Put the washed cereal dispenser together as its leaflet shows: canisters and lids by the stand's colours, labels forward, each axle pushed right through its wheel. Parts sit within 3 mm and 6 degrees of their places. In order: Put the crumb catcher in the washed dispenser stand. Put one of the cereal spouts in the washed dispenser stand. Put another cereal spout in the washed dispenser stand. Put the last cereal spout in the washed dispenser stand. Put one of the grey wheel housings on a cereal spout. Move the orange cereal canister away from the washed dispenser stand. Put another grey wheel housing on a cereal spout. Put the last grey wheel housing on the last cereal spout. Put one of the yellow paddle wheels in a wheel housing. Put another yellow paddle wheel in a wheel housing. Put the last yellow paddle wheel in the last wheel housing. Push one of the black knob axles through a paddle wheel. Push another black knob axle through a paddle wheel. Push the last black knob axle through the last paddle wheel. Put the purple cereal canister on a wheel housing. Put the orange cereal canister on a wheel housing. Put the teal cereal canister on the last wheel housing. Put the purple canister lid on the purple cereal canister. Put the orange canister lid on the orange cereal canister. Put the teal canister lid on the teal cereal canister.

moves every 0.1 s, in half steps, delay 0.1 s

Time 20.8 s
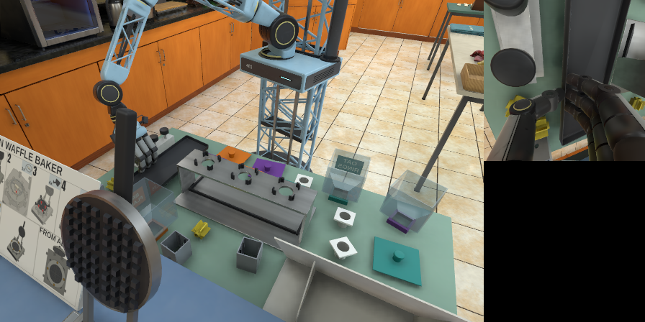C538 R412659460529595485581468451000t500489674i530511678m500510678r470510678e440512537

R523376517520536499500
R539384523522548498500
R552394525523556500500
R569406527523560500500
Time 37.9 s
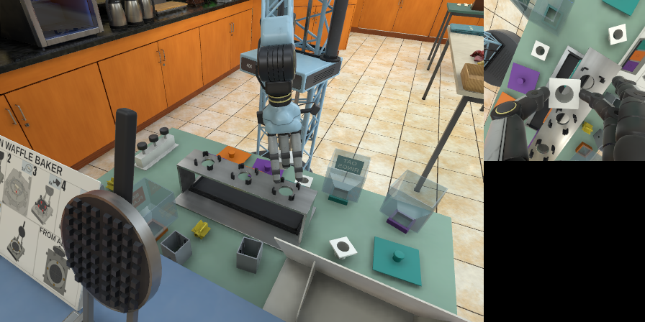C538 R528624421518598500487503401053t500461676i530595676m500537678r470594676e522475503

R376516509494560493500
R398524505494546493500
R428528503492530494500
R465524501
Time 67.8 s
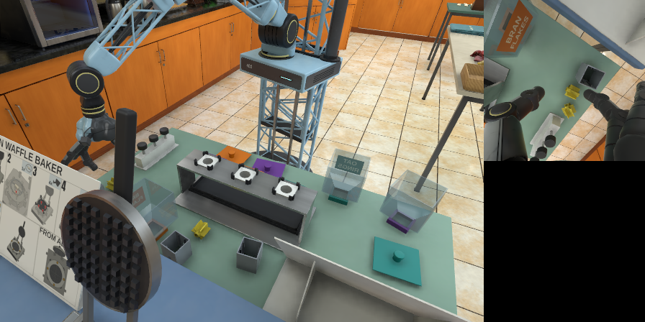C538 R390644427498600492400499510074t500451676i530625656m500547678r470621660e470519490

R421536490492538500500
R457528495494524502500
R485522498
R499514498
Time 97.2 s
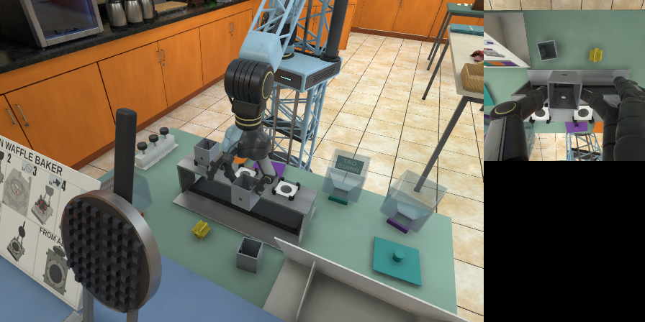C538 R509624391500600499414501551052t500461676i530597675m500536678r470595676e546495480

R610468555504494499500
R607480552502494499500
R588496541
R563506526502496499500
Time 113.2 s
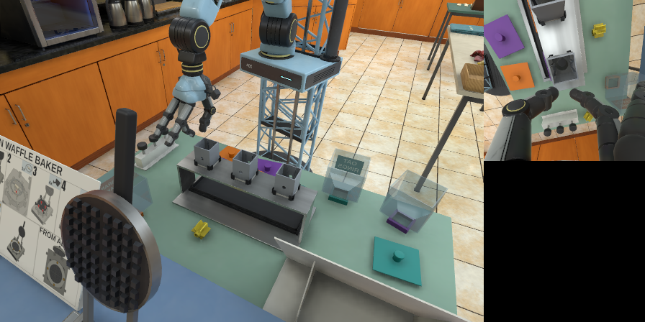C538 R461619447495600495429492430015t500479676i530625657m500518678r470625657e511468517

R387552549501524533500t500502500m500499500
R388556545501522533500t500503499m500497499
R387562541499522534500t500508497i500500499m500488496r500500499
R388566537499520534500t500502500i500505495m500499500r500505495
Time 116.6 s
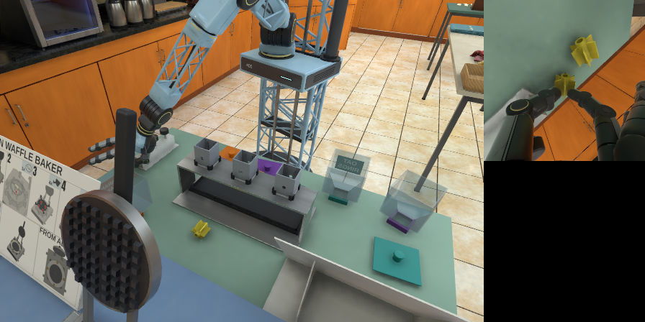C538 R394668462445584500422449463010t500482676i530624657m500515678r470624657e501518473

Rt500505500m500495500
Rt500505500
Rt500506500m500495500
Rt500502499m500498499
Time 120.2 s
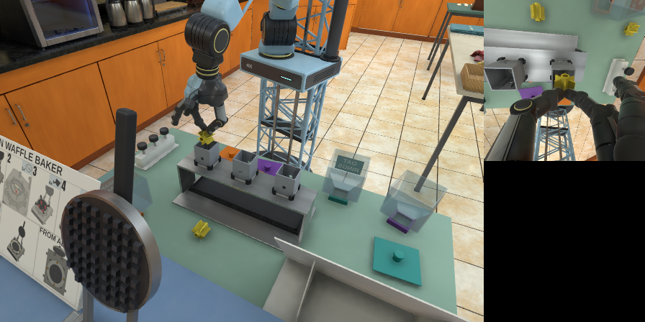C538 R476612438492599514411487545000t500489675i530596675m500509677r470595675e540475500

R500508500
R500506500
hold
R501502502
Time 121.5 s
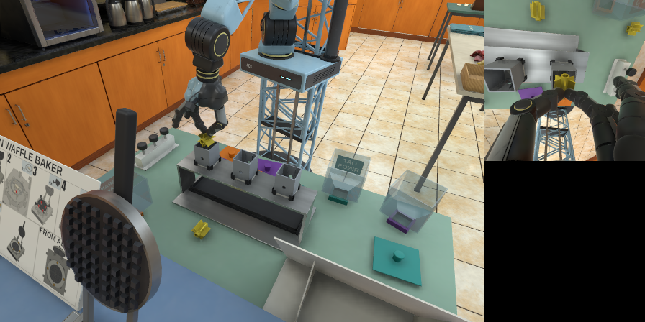C538 R476614438492599514411487545000t500489675i530596675m500509677r470595675e539475500

R500510500
R500510500
R501508502
R501506504
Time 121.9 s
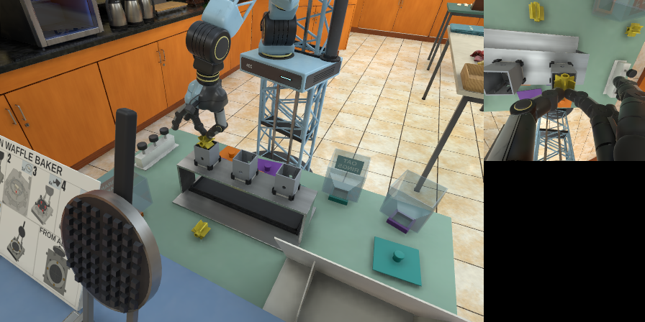C538 R476616437491599513412486545000t500489675i530596675m500509677r470595675e540476499

R501502504
R501502502502500499500
R499504498507500496500
R497508497512500492500
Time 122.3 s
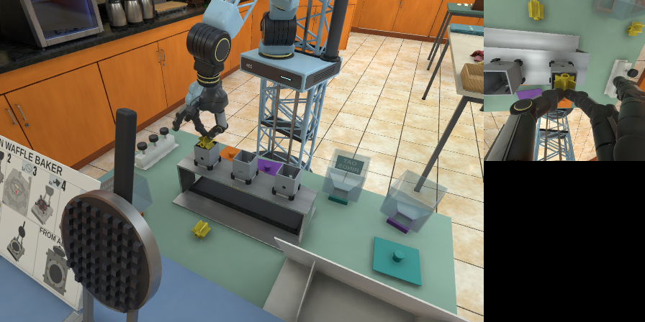C538 R476617438492599514411486544000t500489675i530596675m500509677r470595675e539477497

R496510493514500492500
R496512493513500494500
R497512495509500495500
R497512497505500497500
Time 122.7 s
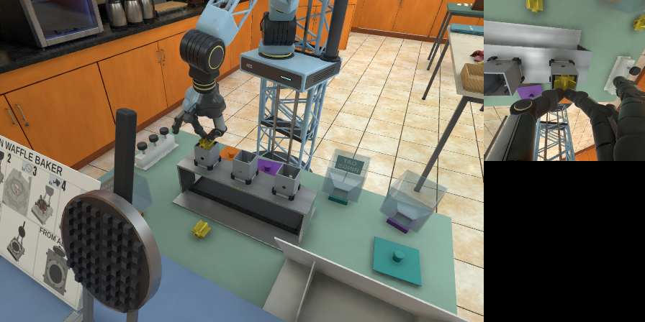C538 R475619437496597523411486543000t500489675i530596675m500509677r470595675e537483492

R499510496
R500510500
R500510500
R498510501
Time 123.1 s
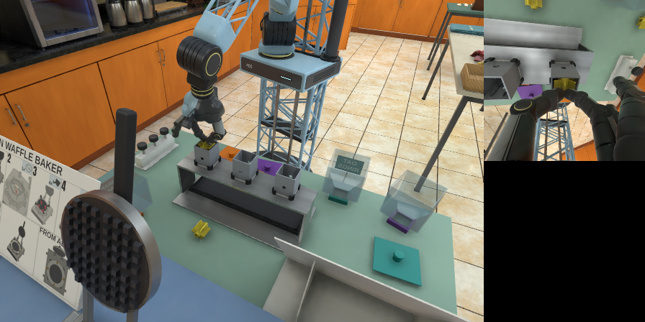C538 R475621437497597525411487543000t500489675i530596675m500509677r470595675e536484490

R500510500
R500510500
R501510502
R501508502e506508492
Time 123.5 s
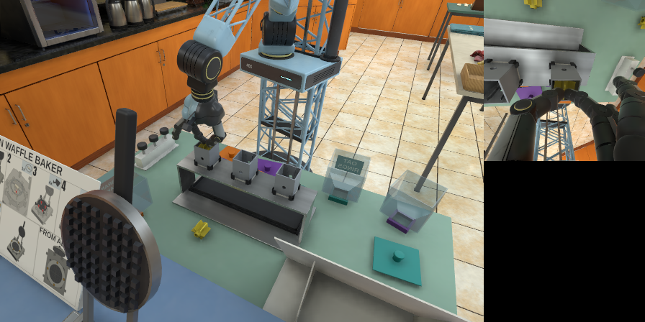C538 R475623436497597525411487543000t500489675i530596675m500509677r470595675e536485489

Re507506494
R500502500
hold
hold
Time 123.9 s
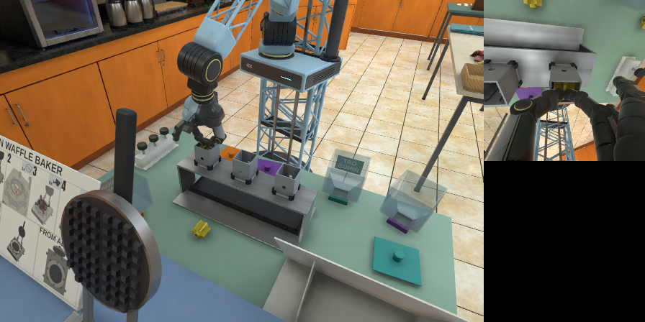C538 R475624437497597525411487543000t500489675i530596675m500509677r470595675e537486488

hold
R500498500t500505498m500493497
Rt500501499m500498499
R500498500t500499500m500501500
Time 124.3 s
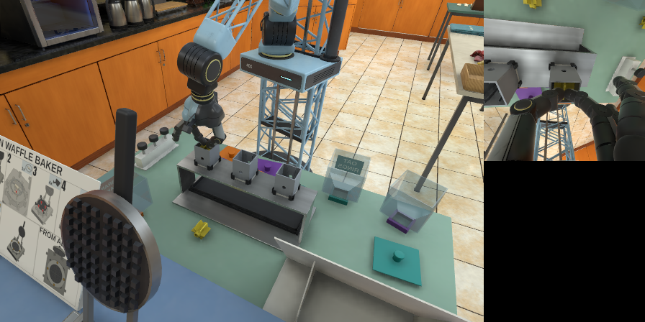C538 R475624437497597525411487543000t500489675i530596675m500509677r470595675e537486488

hold
Rt500499500m500501500
R500496500t500499500
R501482502496500499500t500497500i500502499m500502500r500502499
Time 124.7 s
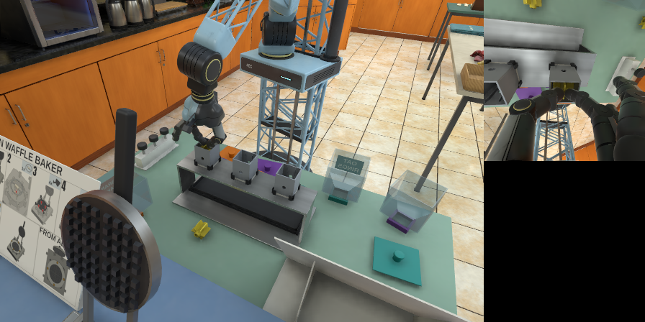C538 R475624437497597525411487543000t500487675i530596675m500511678r470595675e537486488

R501466502489500499500t500498500m500501500
R499456504479500497500t500495500i500505498m500504500r500505498
R499458504470500498500t500492500i500515492m500508500r500513493
R499474504477500498500i500519489r500516491
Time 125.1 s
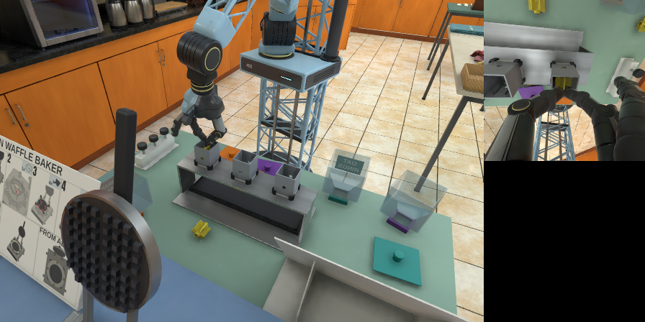C538 R475617437499599515411492544006t500484675i530600674m500513677r470599674e535477498

Ri500516489r500516490
Ri500511491m500503501r500513492
R499500498i500508493r500510493
Ri500507494r500508494
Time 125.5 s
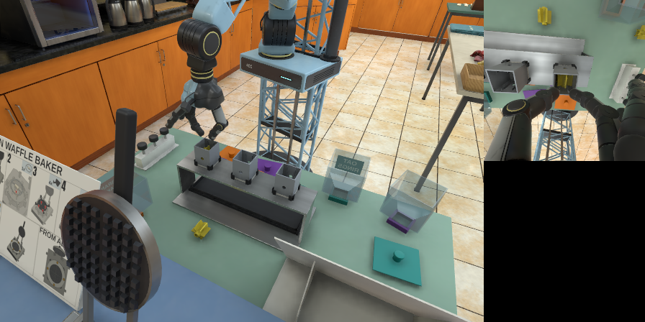C538 R475615437499600507411496544019t500478675i530619662m500520678r470619662e535475501

hold
R496500501500498500500t500501501m500498500
R476494504494486502500t500504501m500495500r500502498
R451490511490470503500
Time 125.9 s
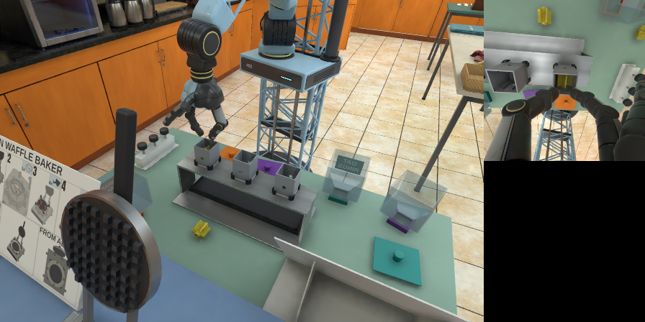C538 R475615437499600507410496543018t500478676i530624657m500520678r470624658e534474502

R424498518487456506500t500503499i500500501m500495498r500499500
R408514521485450506500t500502500i500501500m500499500r500500499
R406524519484450509500r500501499
R410528520486454510500
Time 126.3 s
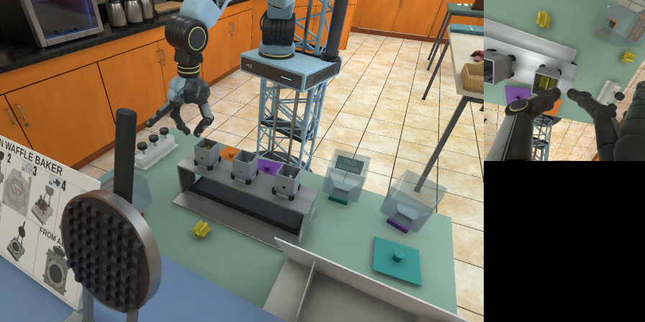C538 R461615439495600498402495518010t500482676i530625657m500515677r470623658e525472506

R418530520486456510500r500501500
R426534518488458509500
R430534519489460511500
R434534518489464513500e436510517
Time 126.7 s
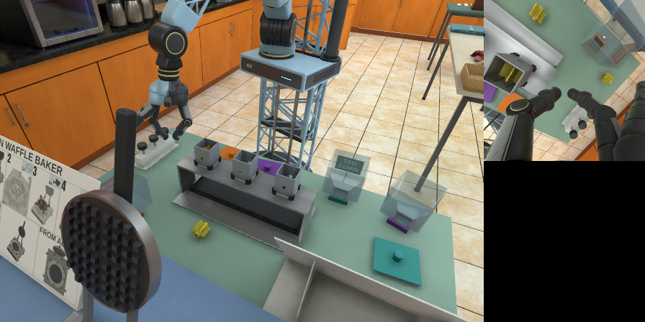C538 R442622443491599486402488483011t500482676i530625657m500516678r470626656e506473511

R436536515489464513500e433512520
R440538514491466513500
R442538516491468513500
R444536515491468513500
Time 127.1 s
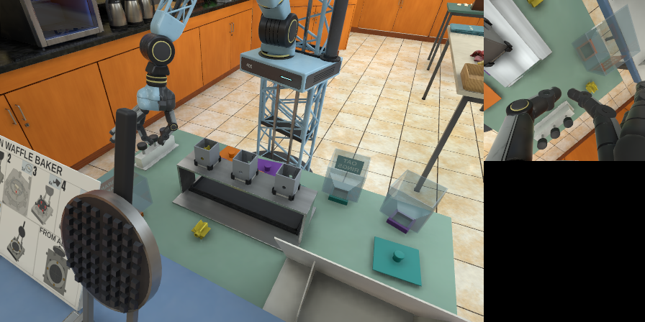C538 R430629446487597478410479462011t500482676i530625657m500516678r470625657e496476513

R442538516493468512500
R440542514493468514500
R438542515492468515500
R438544515492468515500
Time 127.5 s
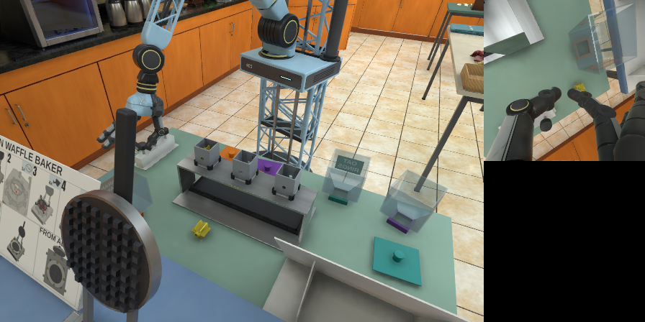C538 R417638449483594469425468442011t500482676i530625657m500516678r470625657e475482523

R429550515492468517500
R425558512493466521500
R424562510491464521500
R433560504493468519500
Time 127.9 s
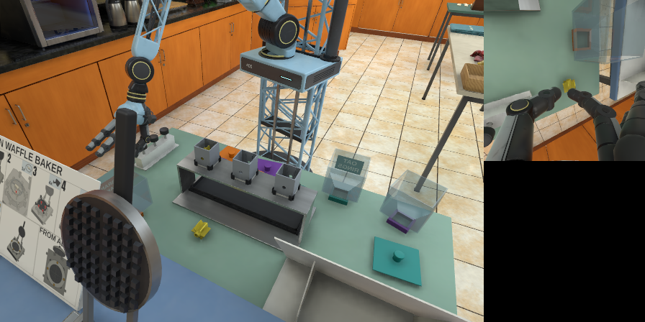C538 R404646451480591462443458429011t500482676i530625657m500516678r470625657e460490530

R449554497494476516500
R473536491496486509500
R490520494
R497508497498500501500
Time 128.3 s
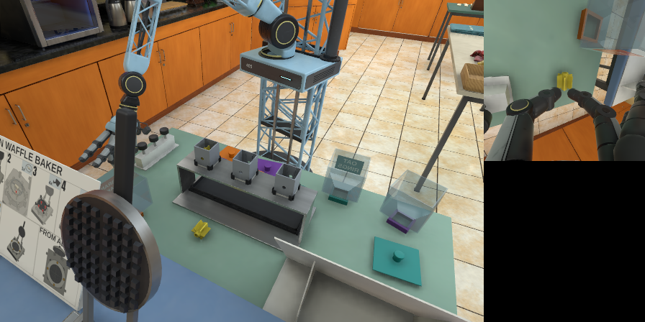C538 R393657450478587456461451422011t500482676i530625657m500516678r470625657e445503538

R501508496
R501506496
R499504498
hold
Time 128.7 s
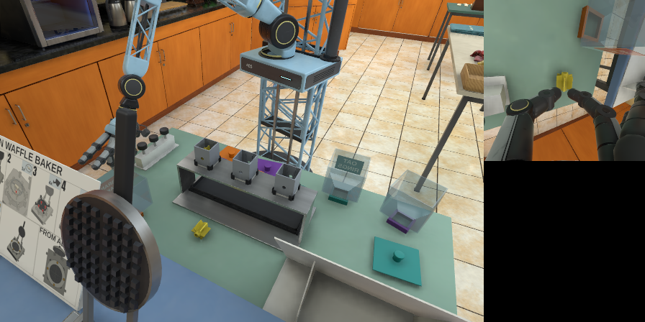C538 R393659450478587455462450422011t500482676i530625657m500516678r470625657e444505538

R499502498
hold
hold
hold
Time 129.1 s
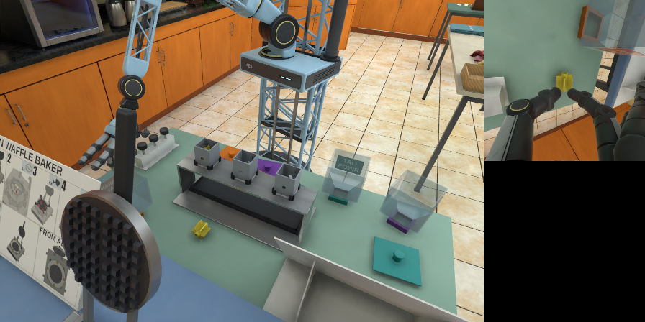C538 R393659449478587455461450422011t500482676i530625657m500516678r470625657e444505537

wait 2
R495512495
R489526490
R488534487
R488532485
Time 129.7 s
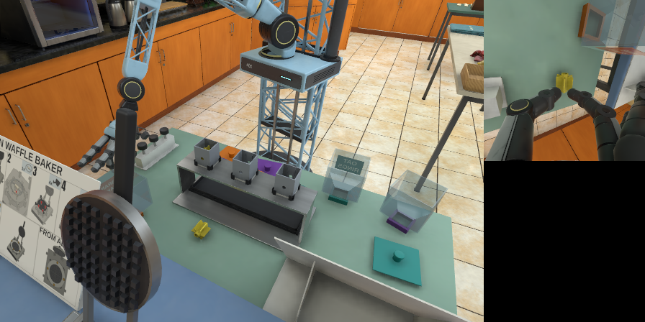C538 R391662448478587455461450422011t500482676i530625657m500516678r470625657e442509536

R492528486
R492526488
hold
R499504498
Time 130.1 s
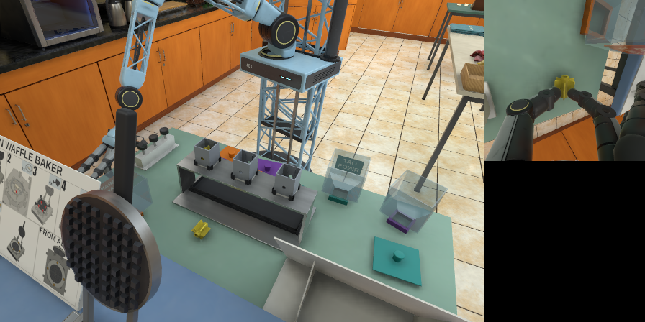C538 R390668446478587455461450422011t500482676i530625657m500516678r470625657e440513533

hold
R500500500
Rt500503500m500498500
Rt500506500m500494500
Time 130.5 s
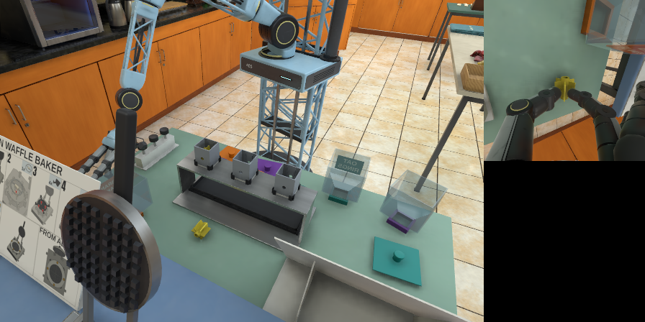C538 R389668445478587455461450422011t500482676i530625657m500516678r470625657e440514533

hold
Rt500506500m500494500
Rt500504499i500499501m500495498r500499501
Rt500506497i500494505m500490495r500496503
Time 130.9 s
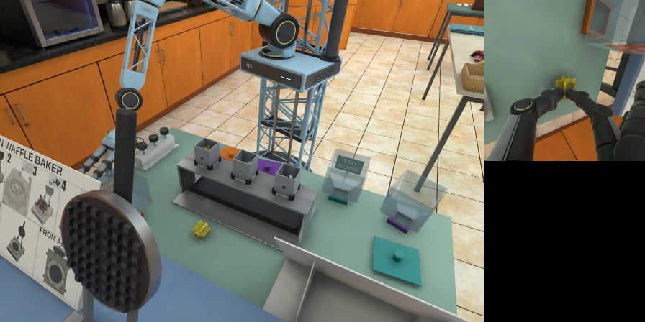C538 R389668445478587455461450422000t500488677i530625657m500511679r470625657e440514533

Rt500509495i500493506m500485492r500492507
Ri500492506m500486493r500492506
Rt500509496i500492506m500486494r500492506
Ri500492506r500492506
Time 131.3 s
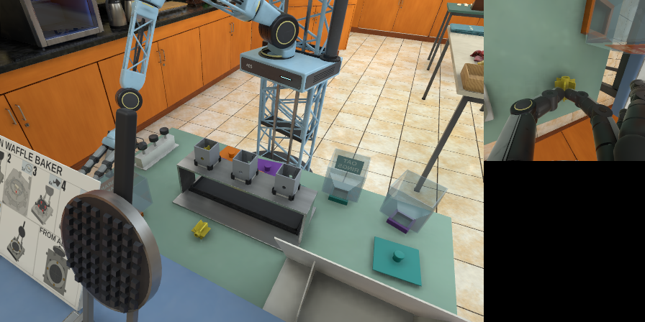C538 R389668445478587455461450422000t500489675i530617663m500509677r470617664e440514533

Ri500492505r500492505
Ri500492505r500492505
Ri500492505r500492505
Ri500492505r500492505
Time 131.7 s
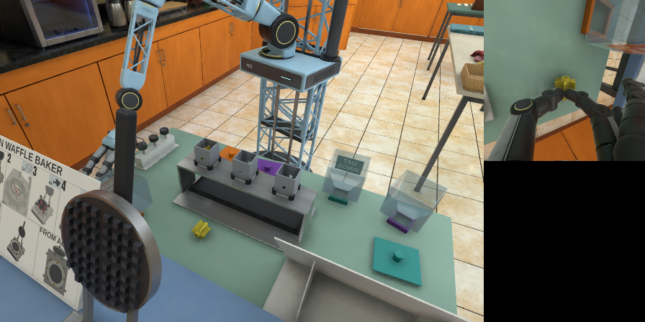C538 R389668445478587455461450422000t500489675i530606670m500509678r470606671e440514533

Ri500492505r500492505
R500494500i500492504r500495503
R502472499
R504444501502498501500
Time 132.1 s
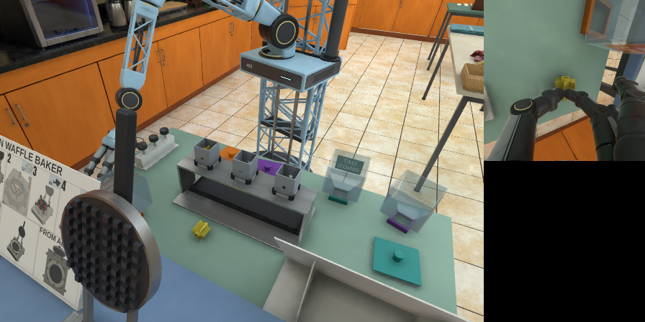C538 R389667445478587455461450422000t500489675i530598675m500509678r470599675e440514533

R517412502507492502500i500498501
R533390499511484503500
R551380499516478504500
R568384498518474505500
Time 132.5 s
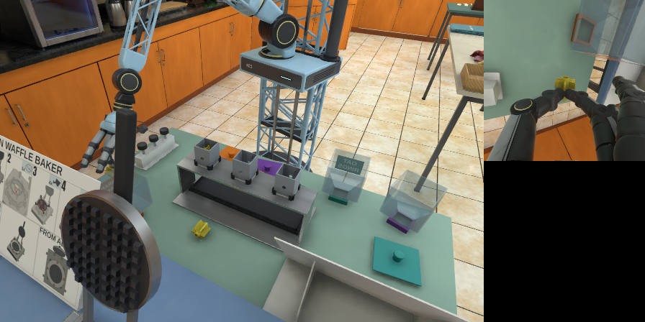C538 R394649445479588458469453417000t500489675i530595676m500509678r470599675e449500533

R581396495520472505500
R594404493522468504500
R601414491522466504500
R608420487521462503500
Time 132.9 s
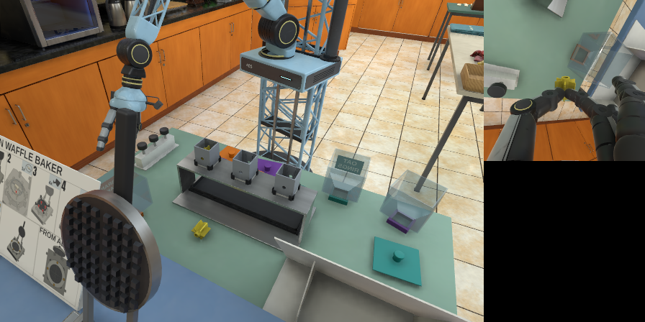C538 R411628445483593466489464407000t500489675i530595676m500509678r470599675e468482532

R614432484523460502500
R617438481523460502500
R622448477523458500500
R624454475522458498500
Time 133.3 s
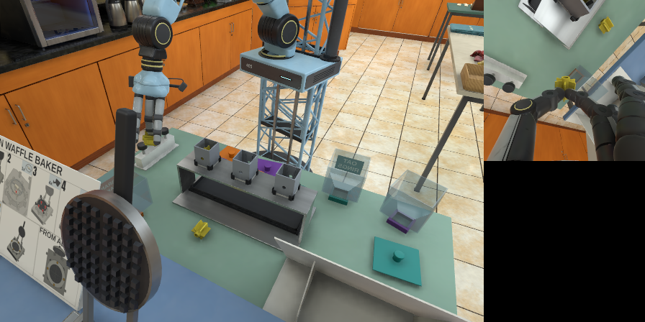C538 R438613441490597477520480404000t500489675i530595676m500509678r470599675e488469532

R625462470522456498500
R627468466522456496500
R629476463521454494500
R626484462521454494500
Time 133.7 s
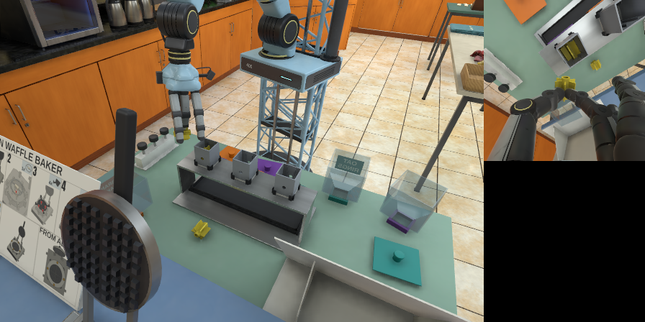C538 R464606435496599490548493413000t500489675i530595676m500509678r470599675e497467529

R628492459519454493500
R629498455518452491500
R624506454518452489500e509530440
R617514452517452487500
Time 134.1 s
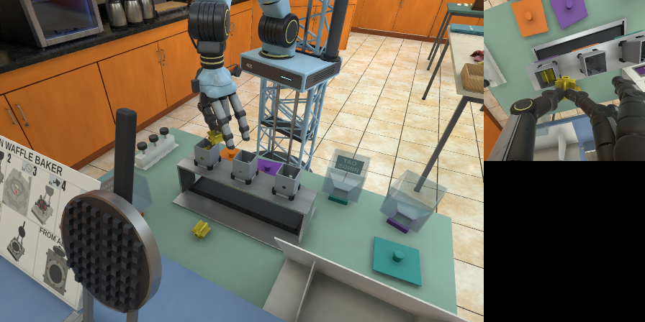C538 R490605427502600502575500433000t500489675i530595676m500509678r470599675e500470519

R594522458515458488500
R564524470511466489500
R529522486
R512518497501494498500
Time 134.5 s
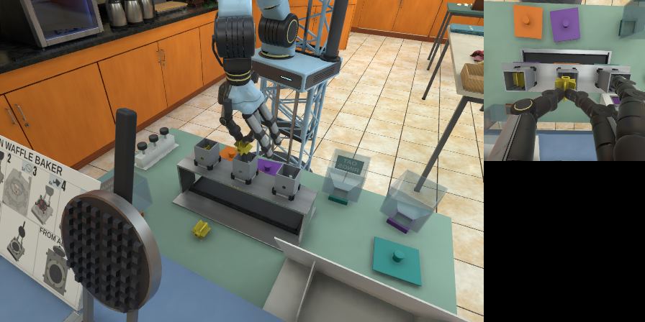C538 R504610421507599512588499453000t500489675i530595676m500509678r470599675e499477509

R500514500
R498512501
R500510500
R501506502
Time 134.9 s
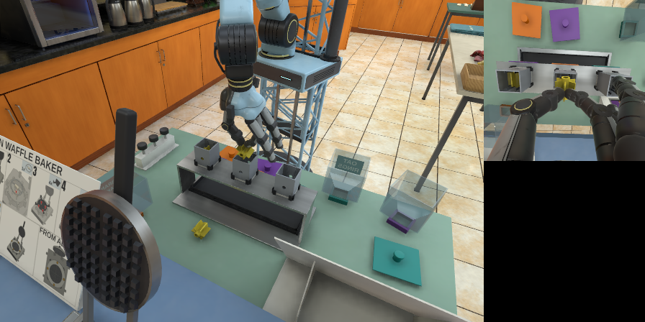C538 R504612421507599512588499453000t500489675i530595676m500509678r470599675e499478508

R500504500
R498504501
hold
hold
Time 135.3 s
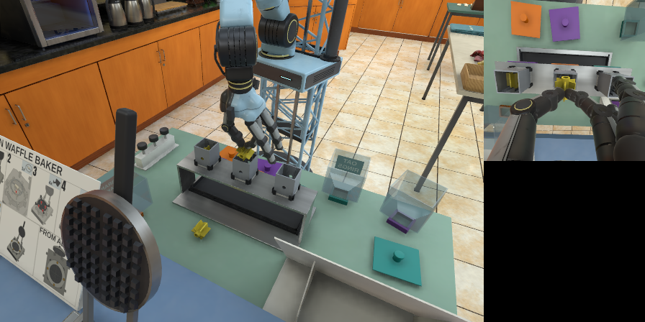C538 R504613421507599512588499453000t500489675i530595676m500509678r470599675e498479507

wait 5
R501502502
R503506503499500502500
R503510503497500503500
R502510501
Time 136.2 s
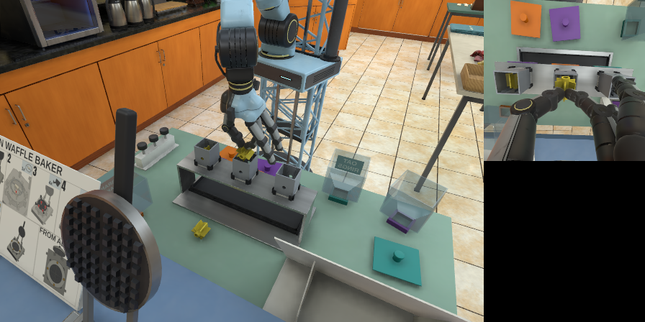C538 R505614421506599511588500453000t500489675i530595676m500509678r470599675e499478507

R501510502
R500508500
R499506498
R497502497
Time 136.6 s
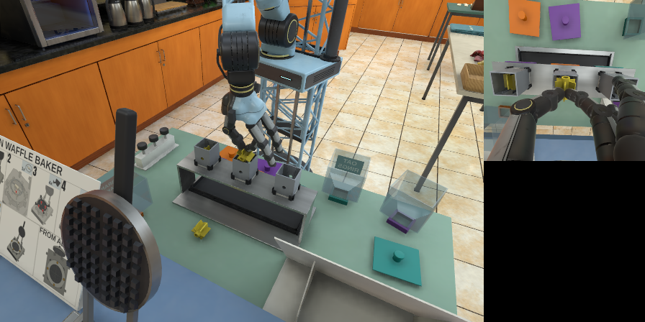C538 R505616421506599511588500453000t500489675i530595676m500509678r470599675e499479507

R497502497498500501500
R500504500493500504500
R503506505488500508500
R505508509486500508500
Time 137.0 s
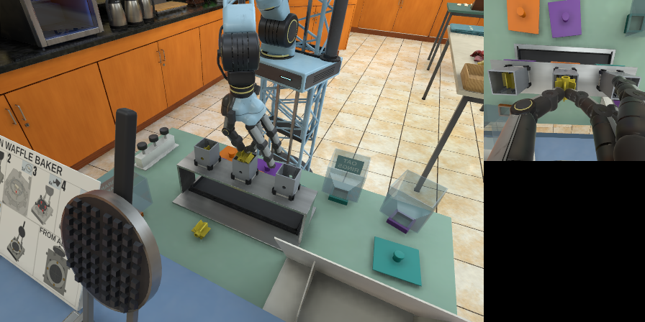C538 R505617421504600506588500453000t500489675i530595676m500509678r470599675e500478508

R505510509488500508500
R502510508491500505500
R503510505493500504500
R501508502
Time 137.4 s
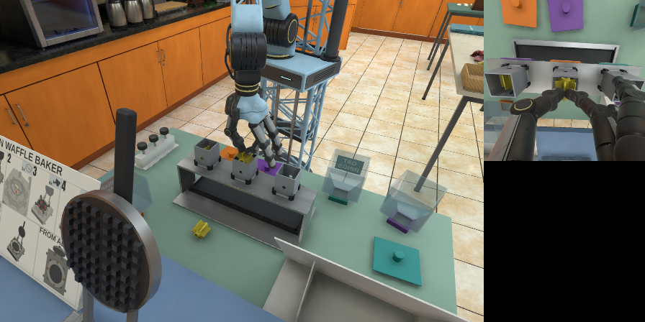C538 R505619422500600500588500453000t500489675i530595676m500509678r470599675e502475510

R501508502
R500510500
R500510500
R500510500
